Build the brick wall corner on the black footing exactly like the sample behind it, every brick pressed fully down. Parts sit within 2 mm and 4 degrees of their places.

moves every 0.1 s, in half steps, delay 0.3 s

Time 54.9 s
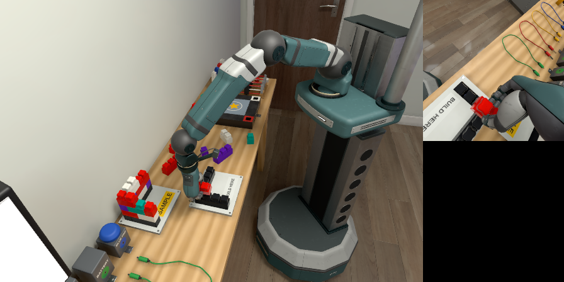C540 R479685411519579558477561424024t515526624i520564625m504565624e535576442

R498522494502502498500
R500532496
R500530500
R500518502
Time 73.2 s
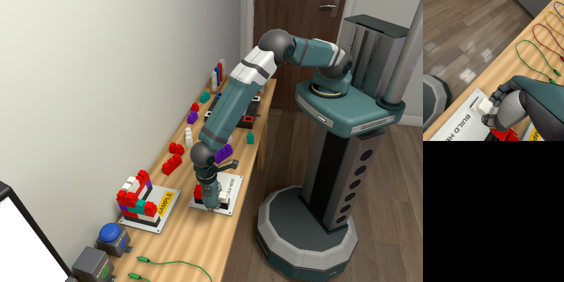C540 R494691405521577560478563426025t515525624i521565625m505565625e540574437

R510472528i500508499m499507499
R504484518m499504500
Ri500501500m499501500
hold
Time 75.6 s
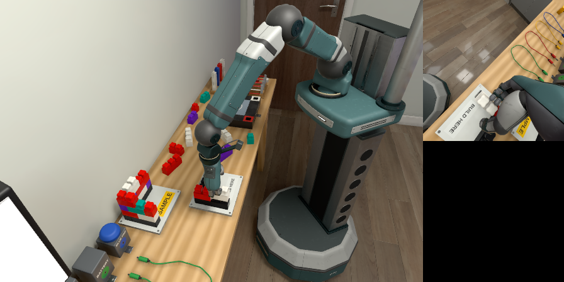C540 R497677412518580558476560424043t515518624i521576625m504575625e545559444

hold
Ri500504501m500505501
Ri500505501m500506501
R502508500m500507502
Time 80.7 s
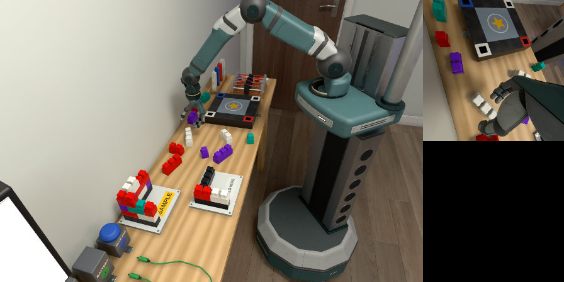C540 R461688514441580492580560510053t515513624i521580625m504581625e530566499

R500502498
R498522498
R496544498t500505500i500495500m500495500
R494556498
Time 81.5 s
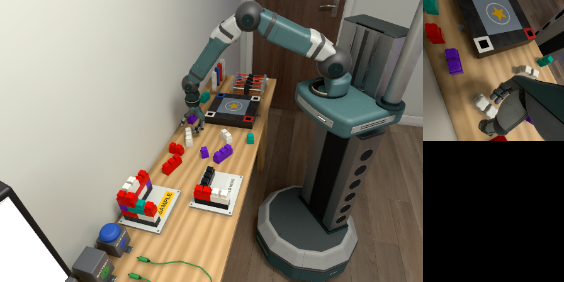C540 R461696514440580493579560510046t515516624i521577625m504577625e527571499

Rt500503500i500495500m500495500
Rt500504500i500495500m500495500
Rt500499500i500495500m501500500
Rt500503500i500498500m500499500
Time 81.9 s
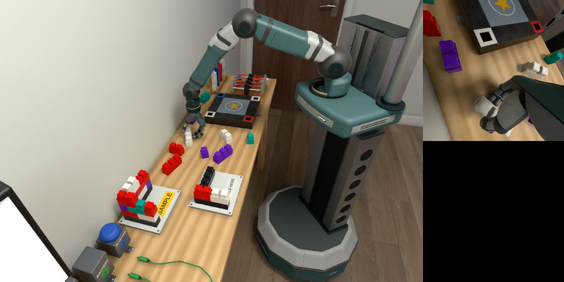C540 R461703514440580493579560510037t515520624i521571625m504571625e525576500

Rt501511498i500495498m500498499
Rt501519496i500491497m500495498
Rt502520495i500489497m500494498
Rt501516496i499488497m500493498
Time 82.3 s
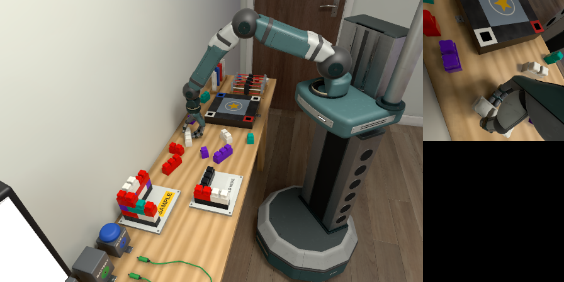C540 R461703514440580493579560510034t515520624i521568626m504569625e525576500

hold
Rt501515496i499487496m500493498
Rt501516496
R500498500
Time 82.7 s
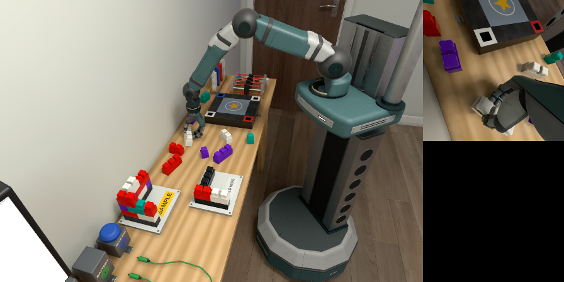C540 R461703514440580493579560510025t515527623i521566625m504567625e525576500

R500474500500494502500
R500442498500486504500
R506414482504468512500
R509402462508446522500
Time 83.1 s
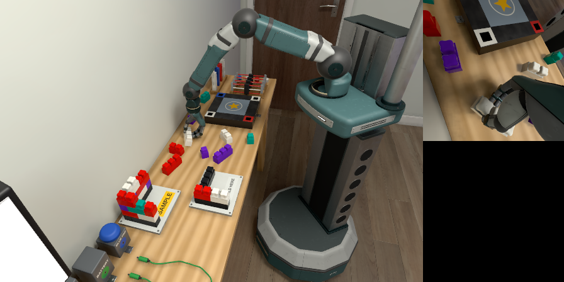C540 R461701514440580492579561511024t515526624i521565625m504566625e526574500

R515420440515430532500
R519450422519424538500
R518474412523420540500
R516488410527418538500
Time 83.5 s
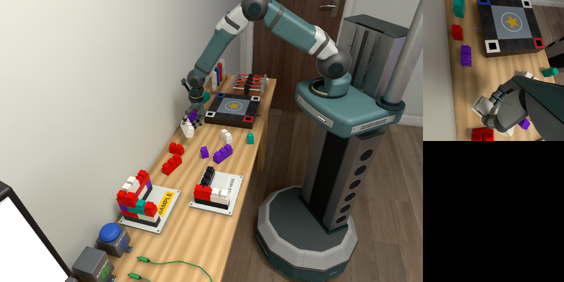C540 R462683506435571474559570540024t515526624i521565625m504566625e535557495

R516496408530416527500
R514498406532416517500
R510498404534416505500
R508496402534414491500
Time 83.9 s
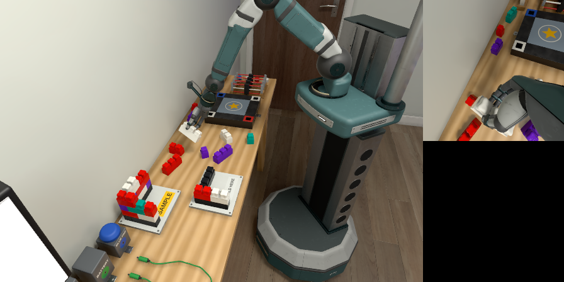C540 R466679486442562448506567574024t515526624i521565625m504566625e540550488

R506496400532414479500
R506496398529414469500
R506498396525414464500
R508500392523414462500
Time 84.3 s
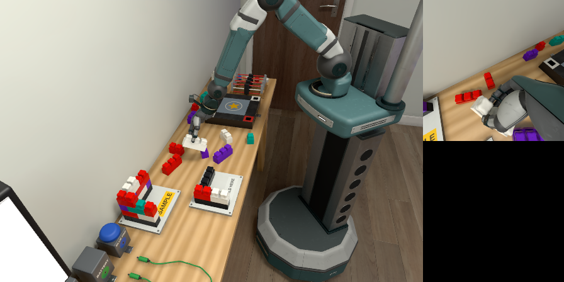C540 R470679469475575439463551578024t515526624i521565625m504566625e541550482

R510502386519414464500
R514504386513418470500
R514508402508436482500
R511510426504456490500
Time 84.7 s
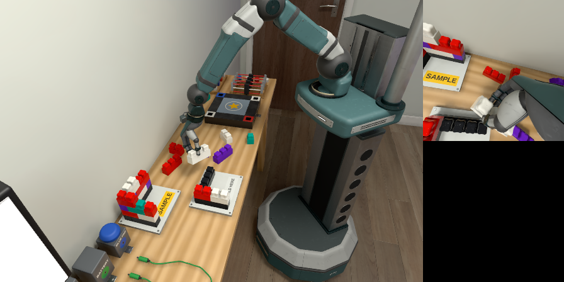C540 R473679448532584456433553553024t515526624i521565625m504566625e538554472

R505508460502476496500
R502504486
hold
hold
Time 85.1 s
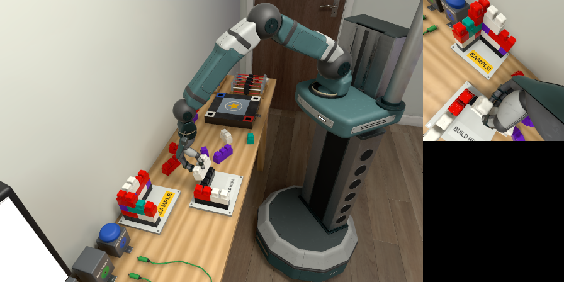C540 R477681429557580481424560525024t515526624i521565625m504566625e534564459

R500520502
R498538502500502502500
R498538500
R500526498
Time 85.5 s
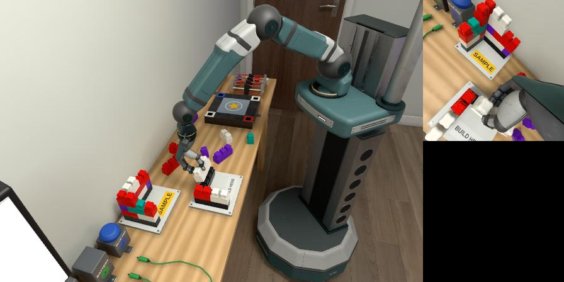C540 R477682429556580481423559524024t515526624i521565625m504566625e533565458

R500524498
R500526500
R500518500
R502514500t501519495i500491498
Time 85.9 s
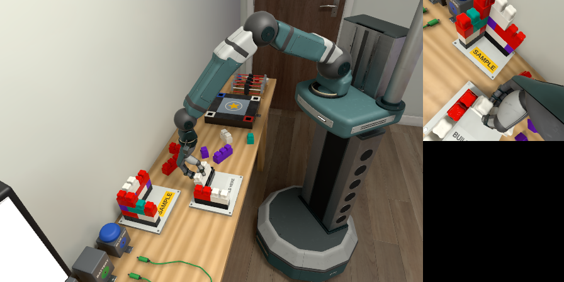C540 R477689429556581481423559525024t515526624i521565625m504566625e531569458

hold
hold
R502500502t500514497i500493498m500497499
R502498502t500505499i500497499m500499500
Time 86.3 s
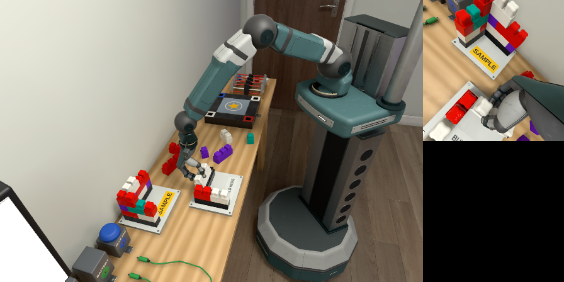C540 R476691429556581481423559525024t515525624i521563625m504564624e531570457

R502498502t500498500i500501500m500501500
R502494504t500496500i500502500m500503500
R506474512500500498500t500494500i500504500m500504500
R512456520502498496500t499492500i500509500m500509500
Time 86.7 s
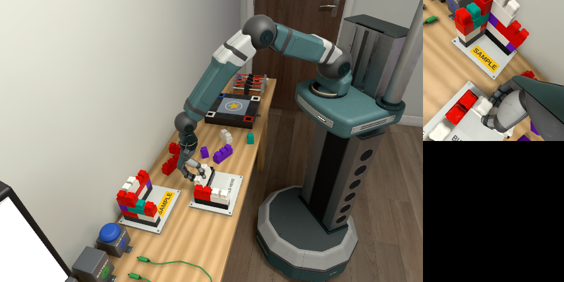C540 R477691429556581481423559525025t516525624i521565625m504565624e531570457

R522458512t499495500i499509499m500509500
R526472500t499499501i499508500m500507500
R518486496
R506492498i500502500
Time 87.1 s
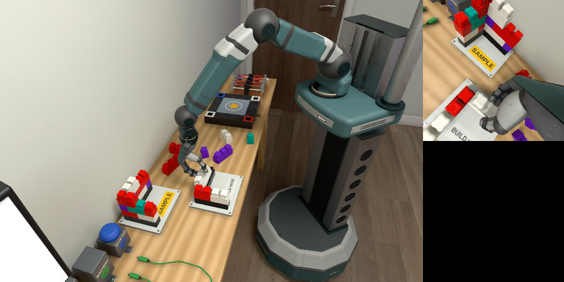C540 R479684431557580481424560524043t515517624i521574625m504575625e533564459

R498482500m501500500
R498470500i500499500m501499500
R514472496i500497500m500497500
R530488491
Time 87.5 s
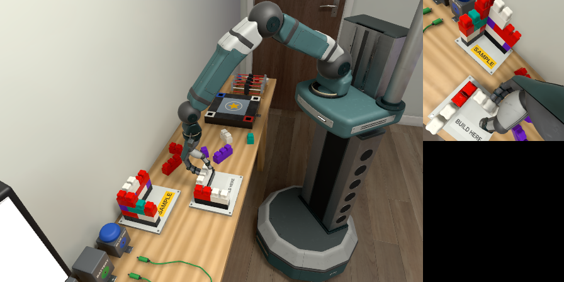C540 R481682431557580482424560524046t515518625i521579625m504579625e535562459

R526510492
R510524496m500499500
R500520500
hold
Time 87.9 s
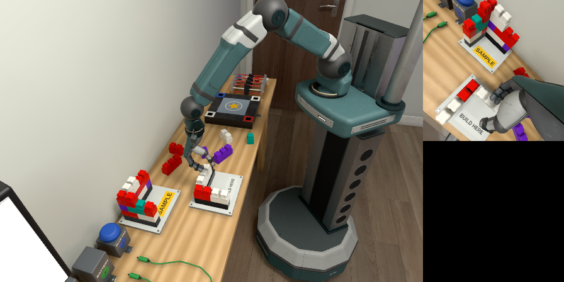C540 R485678430557580482424560524043t515518625i521576625m504576625e538558459

Ri501504501
Rm500504502
R502510500i501505501m500505502
R498520502i501506501m500506502
R494530502i501507502
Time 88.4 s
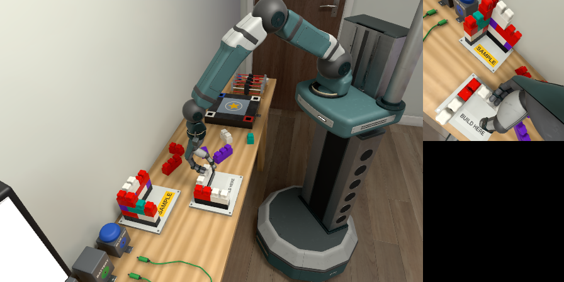C540 R485680429557580481424560524039t515518625i521572624m504572624e538559459

R496536502i500509502m499509503
R502538500i500513503m499513504
R506534498i500518503m499517505
Ri501518502m499518504
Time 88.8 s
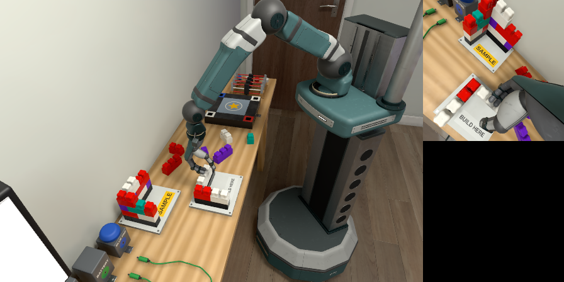C540 R484681430557580481423560524034t515519625i521568624m504568623e537560458

R506522500i501520501m500519504
R504522500i501521501m500520504
Ri501522501m500522504
Ri501524502m500523505
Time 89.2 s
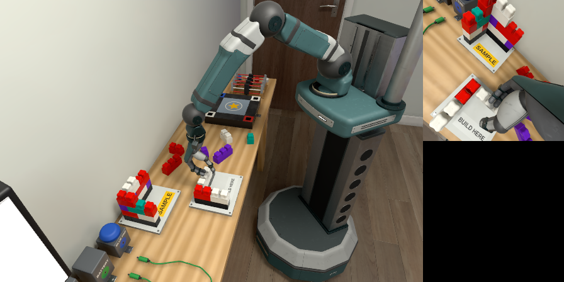C540 R484684430556581481423559524034t515519625i521567625m504568623e536562458

Ri501525501m500524504
Ri502526501m500525504
Ri502527500m500526504
Ri502528500m500527504
Ri502528500m500528504
R500516502502498496500t500495499i501534498m500534502
R498492510502492496500i501536498m500536502
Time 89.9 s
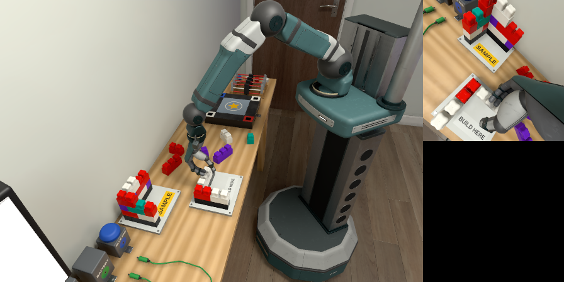C540 R485683430556581481423559524037t515519625i521570624m504570624e536562458

R495480530500476498500i501535497m499536500
R493488558500450498500i501526496m499526499
R491490572500428498500i499488502m499492500
R493492572500414500500i499476503m500477500
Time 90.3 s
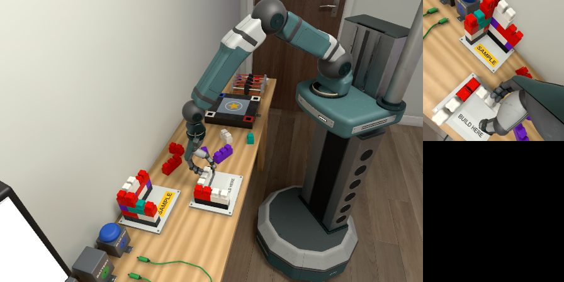C540 R484681433558580486422560518071t515514624i522601624m504600627e537559460

R493498566500408500500i499476503m500476500
R495500562500406500500m500486499
R499500560500406500500i500495500m500494499
R501500560500404500500
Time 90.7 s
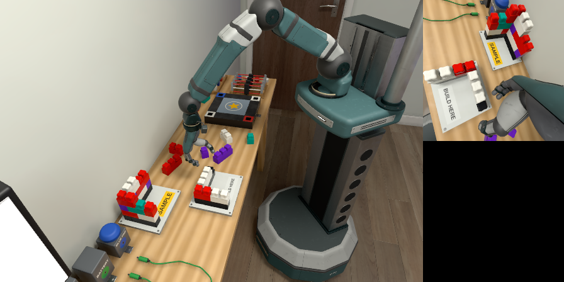C540 R483679447557580516423560478061t515514624i521589625m504590626e536559465

R501502562500404498500
R499502564500406498500
R499508568500410500500
R501520568500414500500
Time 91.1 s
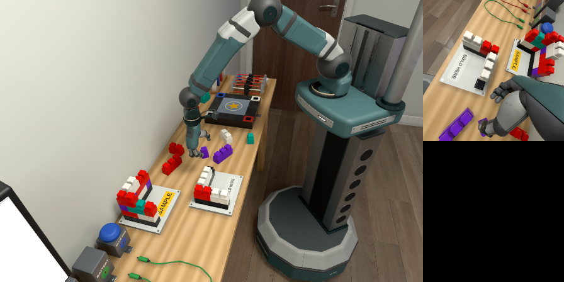C540 R482679461533580550455560434052t515514624i521581625m504581625e535558469

R501534560500426500500
R501544540500442500500
R502542518500462500500
R502522506500482500500
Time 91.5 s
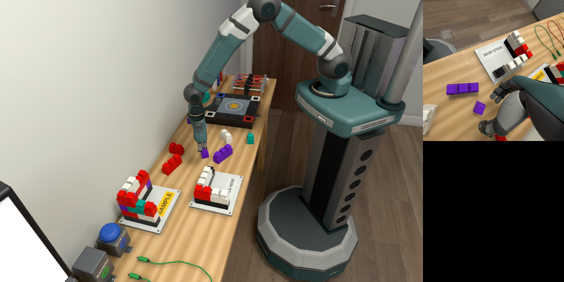C540 R480683477493580560509560421052t515514624i521581625m504581625e535557475

hold
R500500500
hold
hold
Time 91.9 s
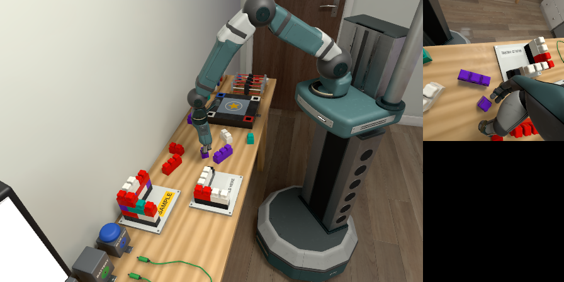C540 R480689480483580558523560423052t515514624i521581625m504581625e533559476

hold
hold
R500500498
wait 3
R498524502
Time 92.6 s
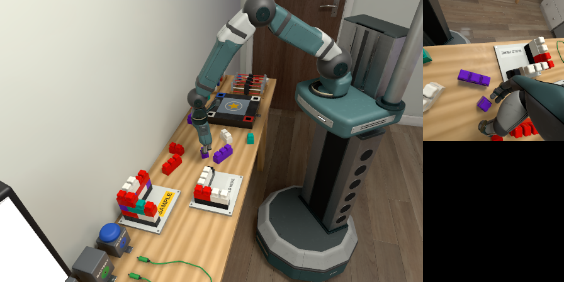C540 R480689479483580558522560423052t515514624i521581625m504581625e533560476

R498548502t500504500i500495500m500496500
R498558500
R500554500i500495500m500495500
R500540500t500504500i500495500m500496500
R500526500i500495500m500496500
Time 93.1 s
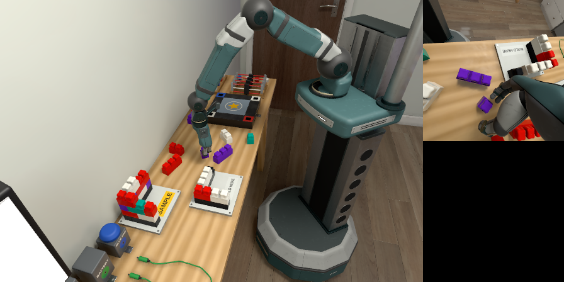C540 R480695480483580558522560423049t515515624i521578625m504579625e529565476

R500514500t500503500i500495500m500496500
Rt500503500i500495500m500496500
Rt500499500i500501500m500496500
Ri500501500m500496500
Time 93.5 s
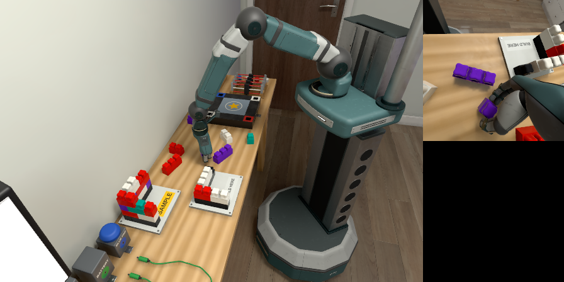C540 R480703480483580558522560423039t515519624i521572625m504574625e527570475

Ri500499500m500501500
Rt501509499i500494499m500499500
Rt501517498i499489498m500498499
Rt502521496i499487496m500494498
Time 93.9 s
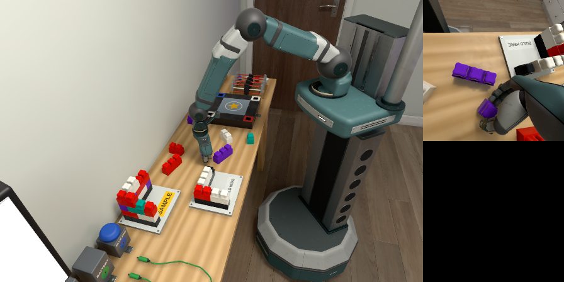C540 R480703480483580558522560423039t515517624i521572625m504570625e527570475

Rt501517496i499489497m500494498
Rt501516496i500488497m500493499
hold
Rt501516496
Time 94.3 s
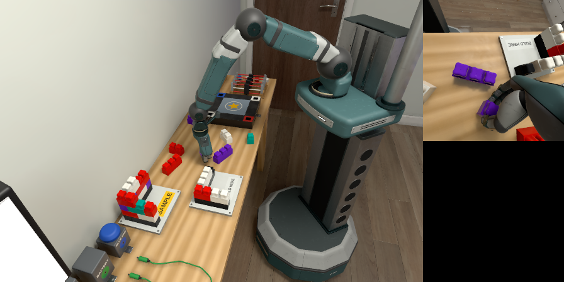C540 R480703480483580558522560423029t515525624i521566625m504569625e527570475

R500496500
R500470500500496502500
R502436498500490508500
R510404490498474524500
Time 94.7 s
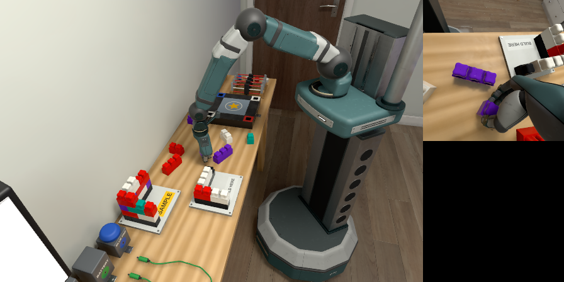C540 R480703479483580558522560423027t515525624i521565625m504568625e527570475

R520394474499456536500
R531418439502438526500
R536454405508424508500
R534482391512424484500
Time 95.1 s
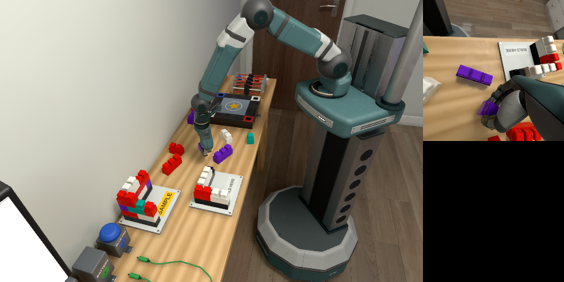C540 R480691478471578555525562425027t515525624i521565625m504568625e534558475

R532494391515430466500
R526506412513446468500
R519514434508464482500
R509512466504482492500
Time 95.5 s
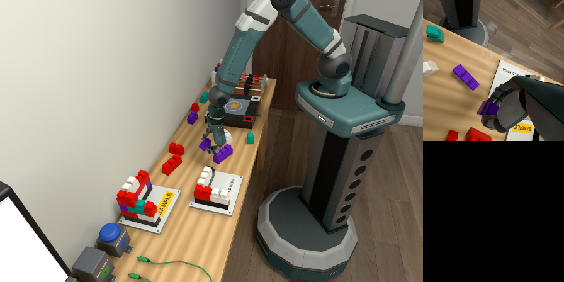C540 R486679460442574535553566448027t515525624i521565625m504568625e546547468

hold
hold
hold
R500522500498504502500
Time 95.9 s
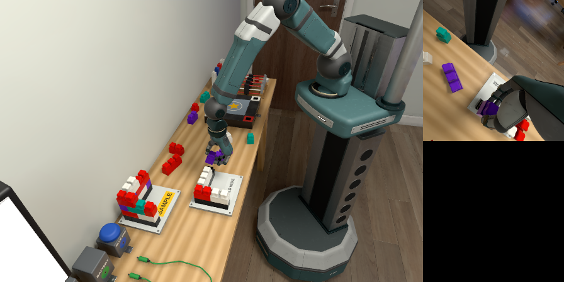C540 R490680445446581523575559471027t515525624i521565625m504568625e545551459

R500540498498508504500
R498538498
R498526498
R498526498
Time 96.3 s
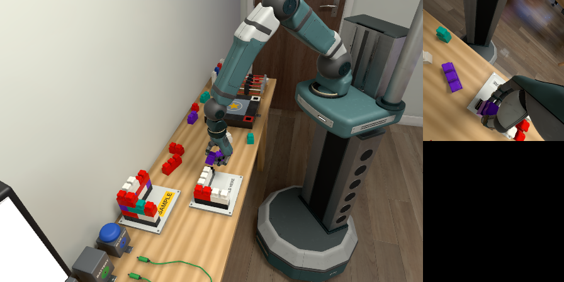C540 R490684446445580524574560469027t515525624i521565625m504568625e543553458

R498528498
R498520500
hold
hold
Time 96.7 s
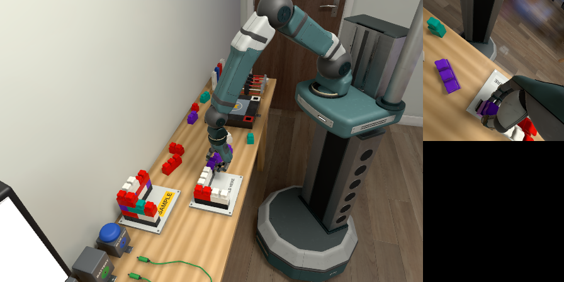C540 R490690445445580524573560468027t515524624i521565625m504568625e540557457

Ri499492498m501497499
R498506500t501514497i499494498m500498499
R498504500t500505499i500498499m500499499
R498500500t500499500i500501500m500501500
Rt500497500i501503500m500503500
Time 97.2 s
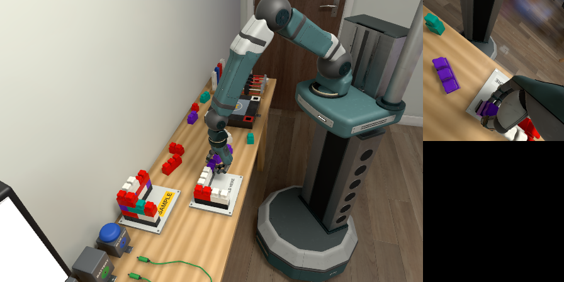C540 R490691445445580524573560468028t515523624i521564625m504567625e540557457

R498496502500498500500t500495500i500505500m500505500
R498476506500488500500t500494500i500510500m500508500
R496456508500480500500t500497501i500509501m500506501
R486458510500484500500t500500501
R476472510t500502500
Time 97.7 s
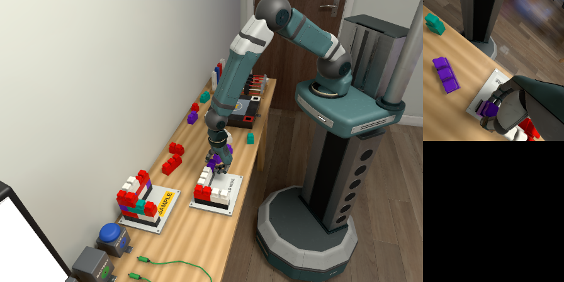C540 R490690445445580523574560469036t515519624i521568625m504571624e541556458

R480486506
R494492502i500499500
R504482498
R504470498
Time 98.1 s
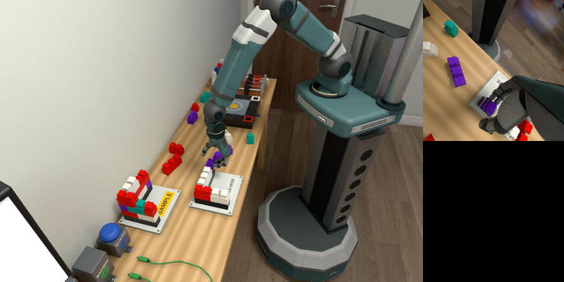C540 R487683447443580518576560476044t515517625i521576626m504576626e543553460

R486474504
R470488511
R474510508
R490526504
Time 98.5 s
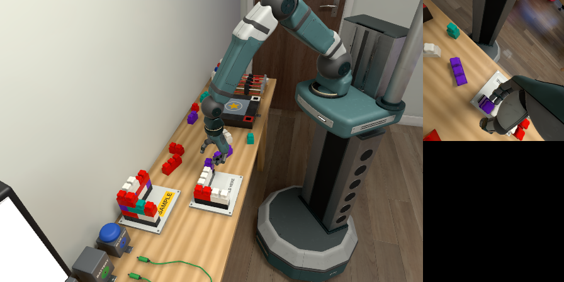C540 R486678447443580518576560476042t515519624i521576626m504576626e544550461

R498520500
R500512500
Ri500505500m500506501
Ri500506501m500507502
